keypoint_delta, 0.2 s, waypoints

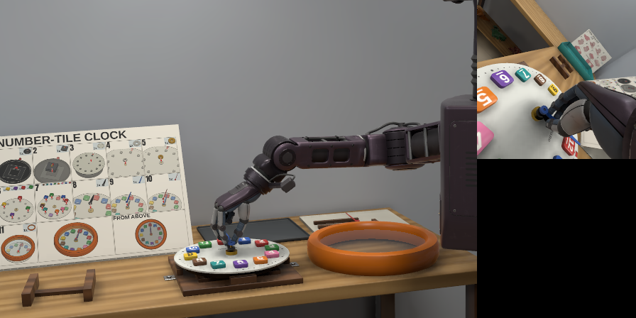R -37 432 1551, -13 99 3, -95 -12 -28, 5, tips 13 30 104, 20 47 106, 5 47 105, -8 34 54, -18 33 49. Base. Camera 1276, -1 17 99, 100 4 0

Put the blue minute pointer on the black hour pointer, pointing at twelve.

R497501501499501498508502501t500503500i500499499m500499499r500500500l500500500 B500500500
